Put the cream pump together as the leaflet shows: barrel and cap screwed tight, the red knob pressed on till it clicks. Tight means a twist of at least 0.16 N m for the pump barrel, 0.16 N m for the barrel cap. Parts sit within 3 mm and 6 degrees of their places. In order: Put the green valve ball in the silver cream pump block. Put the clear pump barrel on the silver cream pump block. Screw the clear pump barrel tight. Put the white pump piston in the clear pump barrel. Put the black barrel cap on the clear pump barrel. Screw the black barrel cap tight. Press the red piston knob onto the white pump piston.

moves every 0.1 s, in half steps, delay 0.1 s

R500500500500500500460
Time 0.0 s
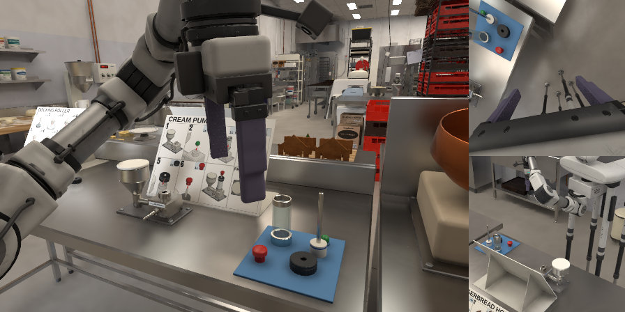C516 R500530324504600508529506404110e459506394

R504496508500500500460
R512492521498498499460
R525490545498496496500
R538494571496494492460
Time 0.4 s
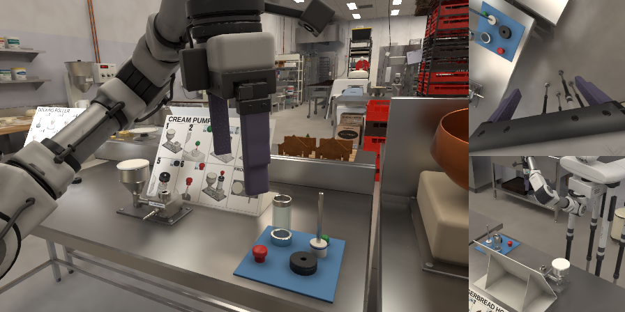C516 R501529327505600507529505405100e458507395

R548506588495492489460
R555518596494490484460e447522543
R562526596498488479500e444520541
R562528596500488476500
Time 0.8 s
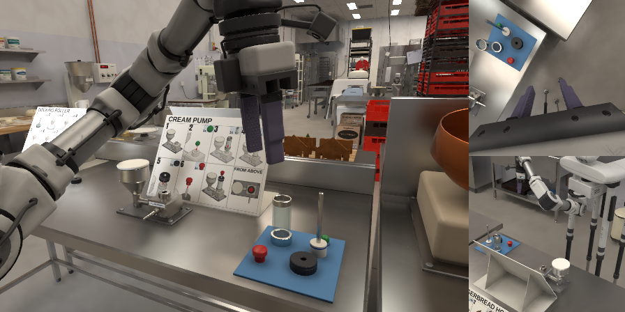C516 R511530345513599504535499406042e451512402

R563532594503488478500
R565534595505488479500
R564536593506486485500
R563538591504486491500
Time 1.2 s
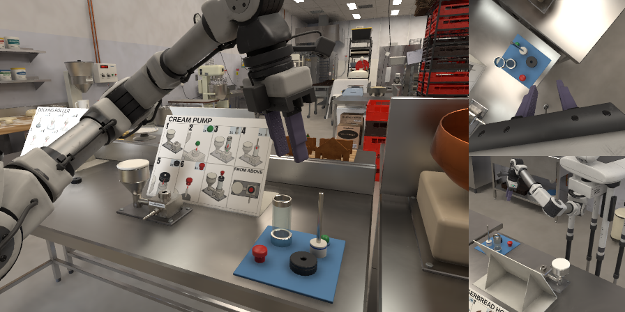C516 R524537364527596508543495410038e443518409

R562542589502486494500e505532511
R562544589500486497500e511534508
R562546586499486502500e519532504
R558550583497486505500
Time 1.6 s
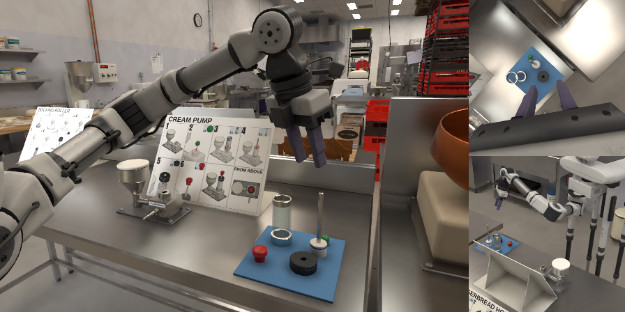C516 R536545382528595511552495415038e443524412

R556556580493486513500
R551562576489486519500
R546564570484486526500
R537568558481488530500e569514466
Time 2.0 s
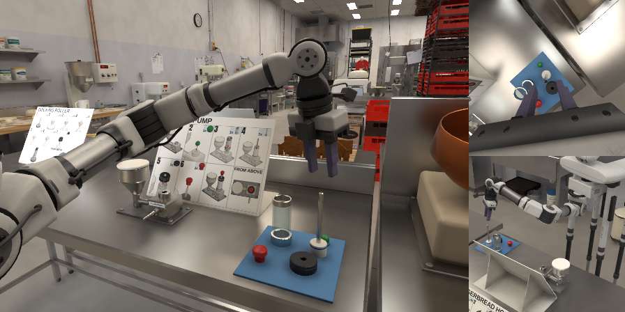C516 R547557399517598507560495420038e451529410

R531574547480490532500e569510458
R523578536480490532500
R516584526480492528500
R508592516483492524500
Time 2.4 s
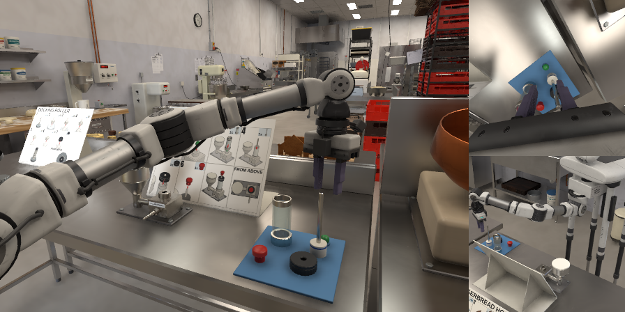C516 R552572408495600493567498426038e465533402

R503584510487494518500
R500562503493496513500
R500534500
hold
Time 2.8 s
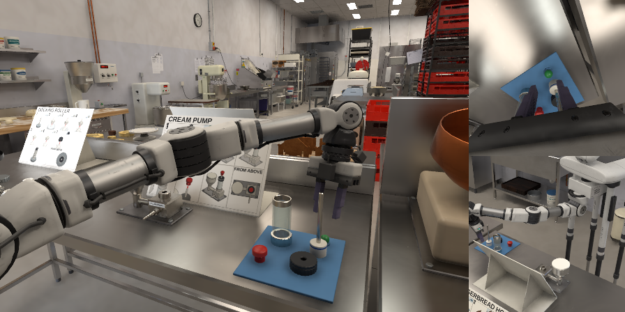C516 R553587410484597484570500428038e475541397

R500502500
hold
hold
R499512492
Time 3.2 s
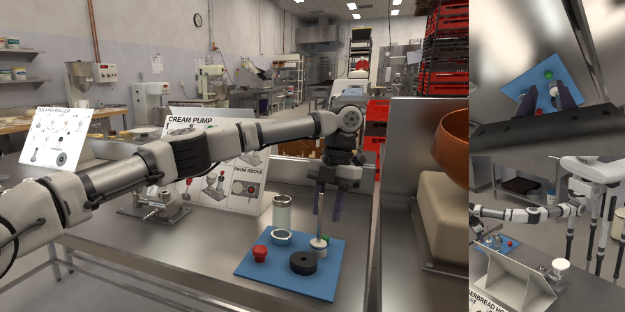C516 R553588410484597485570500428038e475542397

R496526485
R496548485
R494560491
R495558494
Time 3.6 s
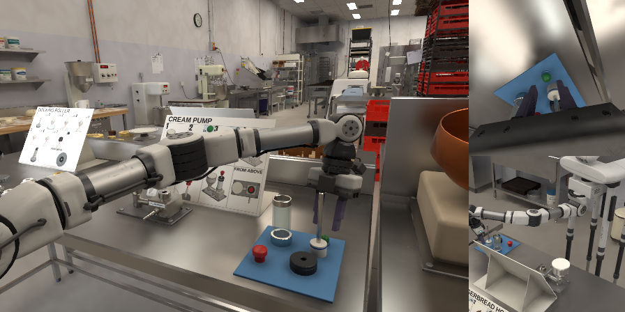C516 R552594407484598485570500428038e473545399

R497542498
R498522499
hold
hold
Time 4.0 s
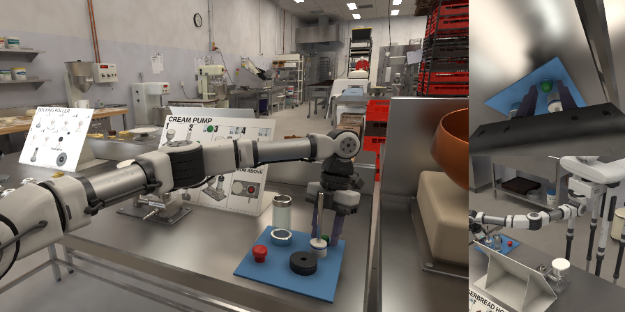C516 R551602407484598485570500428038e472549400

R500500500498498499494
hold
R500500500500500500500
R501500498500502500494
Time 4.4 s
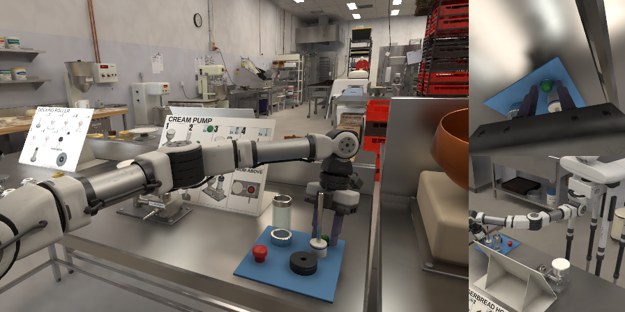C516 R551602407484597484570500429032e471549401

R500500500500500500494
R500500500500500500494
R500500500500500500494
R500500500500500500494
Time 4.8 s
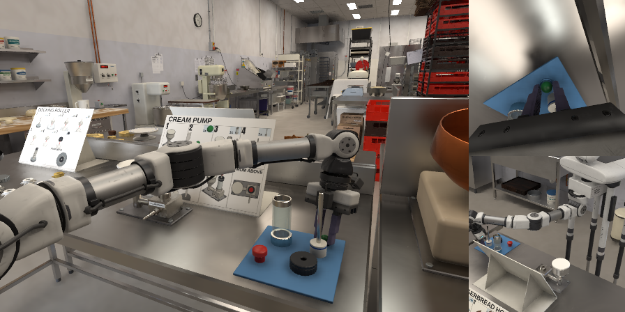C516 R551602407484597484570500428021e471549401

R500500500500500500494
hold
R500500500500500500494
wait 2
R500490500
R502478501
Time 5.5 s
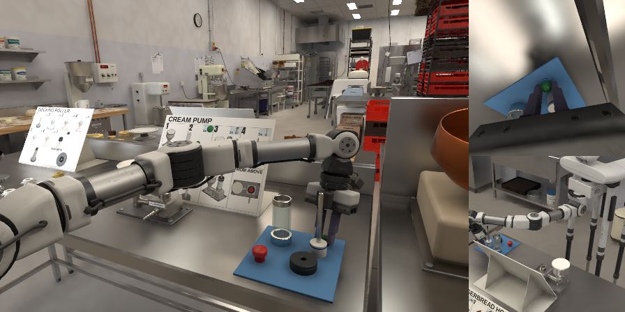C516 R551602407484597484570500428020e471549401

R503464502
R505456503
R502460504
R500472503
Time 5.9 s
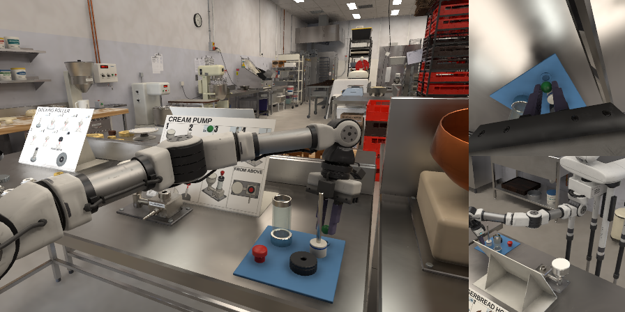C516 R552594407484598484570500428020e472546400

R502486501
hold
hold
hold
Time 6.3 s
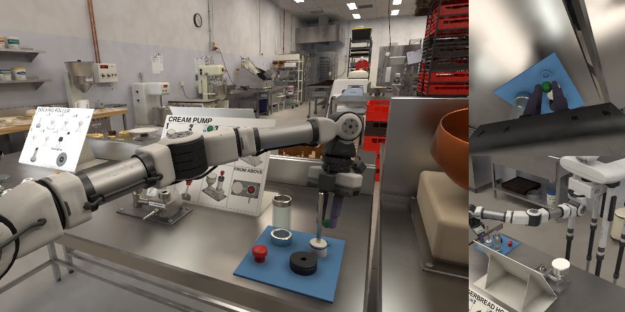C516 R552592408484597484570500428020e473544399

R492494511503498500500
R483486527504498498500
R467478550511492491500
R455474566518488486500
R446474572522486479500
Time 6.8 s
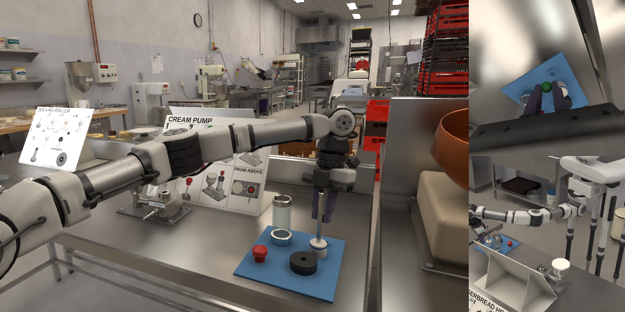C516 R549589412487598488571501430020e468543402

R444476568525486476500
R441478561524484473500e380492554
R439476557523482475500
R432476557521482473500
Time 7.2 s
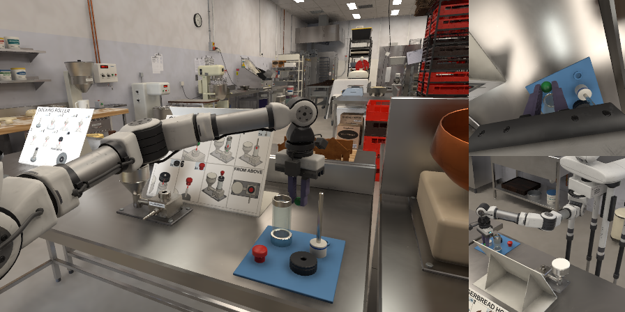C516 R538584426503600504578500438020e446539414

R424474559520482475500
R412474555515478479500
R405474550510476485500
R399478546506476492500
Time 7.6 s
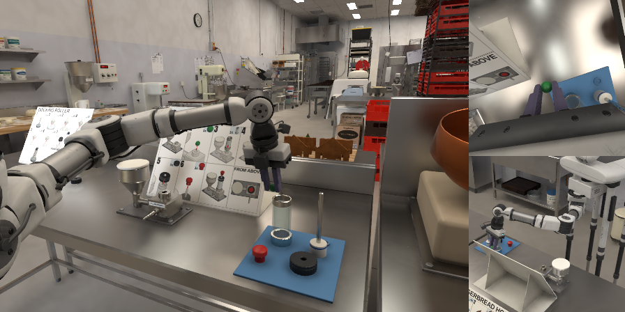C516 R522579438519596520586493449020e422537420

R395478540502476497500
R392480534498476499500
R390480530498476503500e413496487
R388484523498476506500
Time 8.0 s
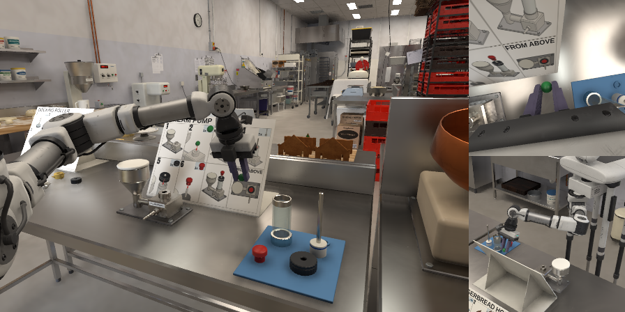C516 R501575446519595525593491464020e401536419

R384488521497476510500
R382490517496476512500
R384492515498476513500
R383500512500476510500
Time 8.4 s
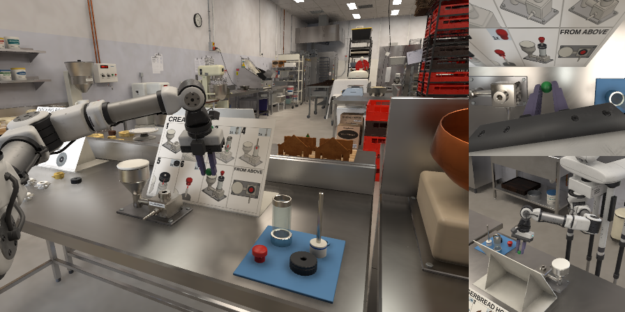C516 R478572450510596526598495480020e385534415

R386506512504478508500
R393516512507480505500
R407526510507484500500
R434532507506490499500
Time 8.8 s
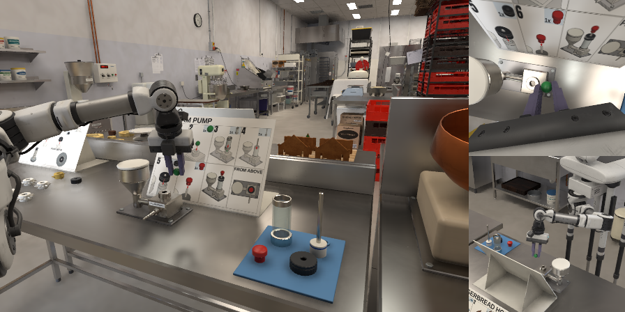C516 R455573453501596530600501496020e370533408

R462530505
R486520502
hold
hold
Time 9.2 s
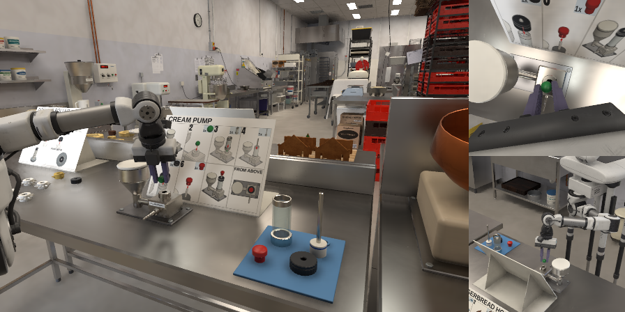C516 R446578454500595532600500500020e361536403

hold
R504514501
R508530503
R508538503e504524508
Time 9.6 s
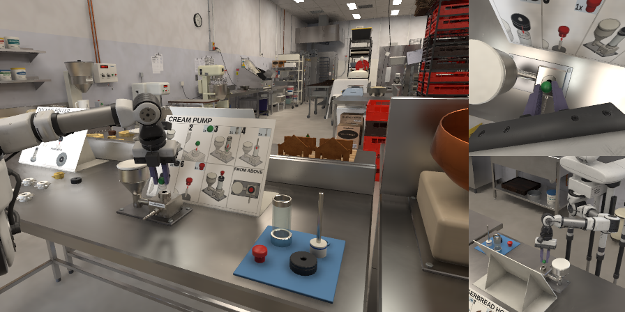C516 R446580454500595532600500500020e362537404

R504532501500500500515
R503520500
hold
R500500500
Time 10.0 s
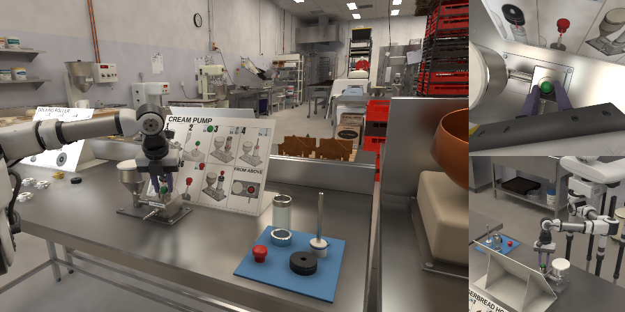C516 R447586454500595532600500500035e362540405

hold
hold
R500482497
R505464493
R521442481500496497500
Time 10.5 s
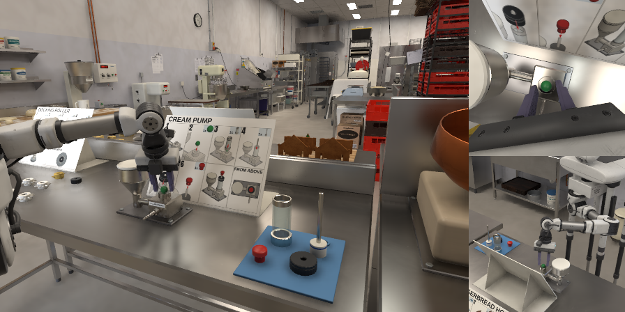C516 R447584454500595532600500500035e362540405

R545434468496490495528
R571438455493486490500
R590450449490482486500
R600462446491480481500
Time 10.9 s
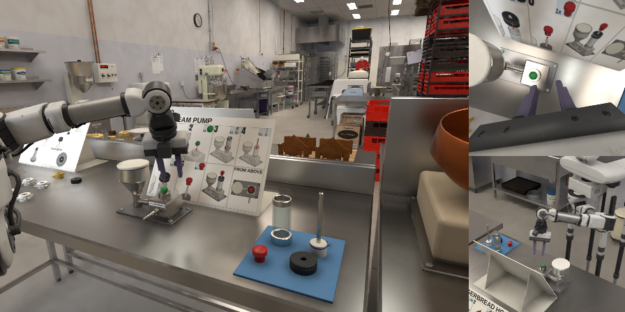C516 R460570445503596528599494509035e371532408

R604468447493480478500
R607472446495478477500
R609476447495478477500
R607482446491476481500e581494524
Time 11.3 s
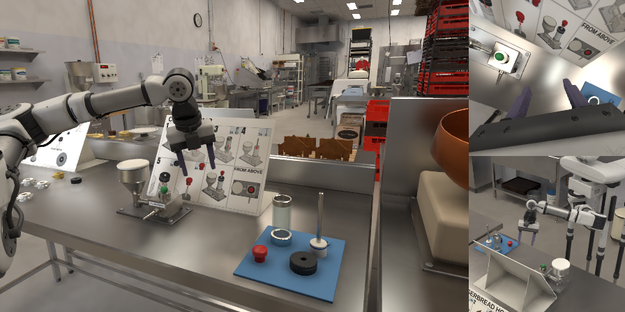C516 R479565436512596526596481523063e381530413

R606488445488476489500
R604494444483476500500
R604500444478476507500
R601508444477476511500
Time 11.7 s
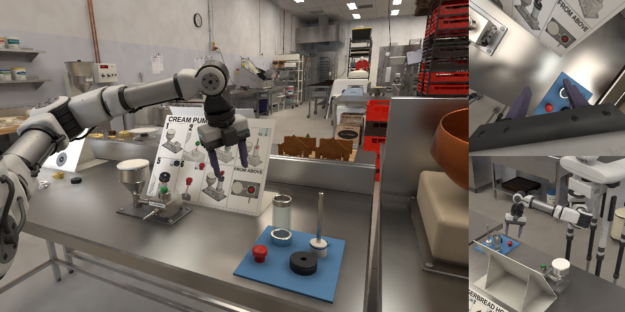C516 R500563425513597519589480540063e400527417

R598514445476476513500
R594524447478478514500
R585534453482482512500
R560538467488488506500
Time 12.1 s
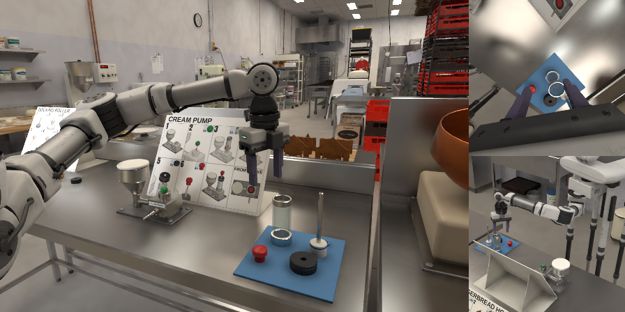C516 R520566414502600504582496557063e426525416

R533534482493492503500
R512520494
R504508498
hold
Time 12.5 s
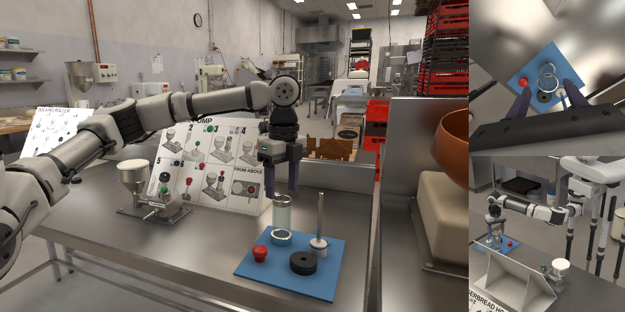C516 R526572410500600500579501561063e437528415

hold
hold
R500512500
R502526501
R500546503e497526508
